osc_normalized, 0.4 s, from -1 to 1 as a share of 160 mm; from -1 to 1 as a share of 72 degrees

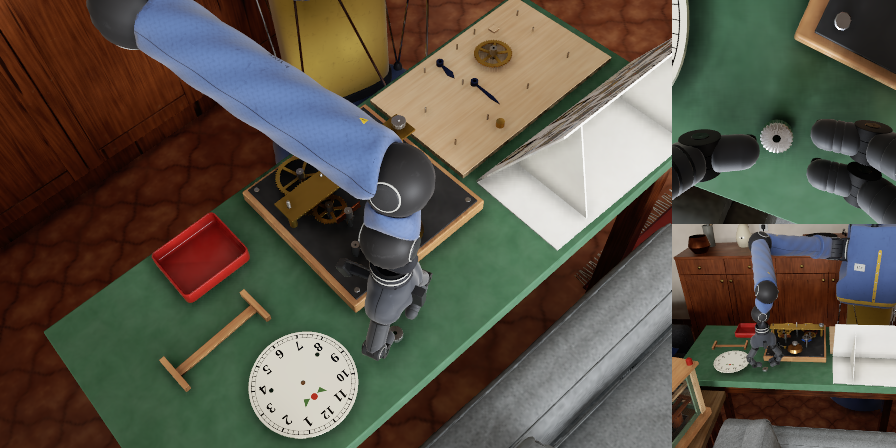R 943 -307 850, 0 0 -100, -62 78 0, 33, tips 0 -28 158, 15 27 160, -15 27 160. Camera 1396 -490 1929, -52 13 -84, 39 91 -10

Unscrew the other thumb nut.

[-0.377, 0.190, 0.236, 0.001, 0.000, -0.292, 0.57, 0.000, 0.000, 0.000, 0.000, 0.000, 0.000, 0.000, 0.000, 0.000]
